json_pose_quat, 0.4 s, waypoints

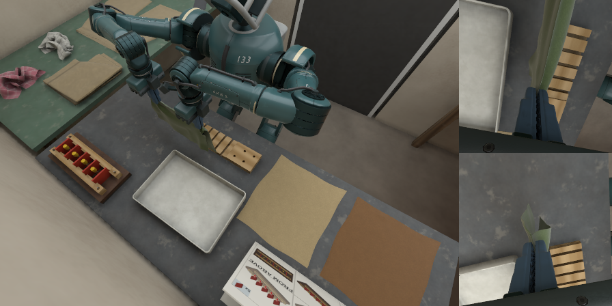R 354 -155 990, -1 0 -100, -100 0 1, 3. L 356 42 990, 0 0 -100, -100 1 0, 2. Base. Camera 648 396 1576, -38 -31 -87, -57 82 -4
{"right": {"position": [0.354, -0.155, 0.990], "rotation": [0.004, 0.706, -0.708, -0.006], "gripper": 0.003}, "left": {"position": [0.356, 0.042, 0.990], "rotation": [0.000, -0.705, 0.709, -0.001], "gripper": 0.002}, "base": [0.000, 0.000, 0.000]}

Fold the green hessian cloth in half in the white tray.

{"right": {"gripper": 0.006}, "left": {"position": [0.357, 0.042, 0.990], "rotation": [0.000, -0.705, 0.710, -0.001], "gripper": 0.000}, "base": [0.001, 0.066, 0.000]}
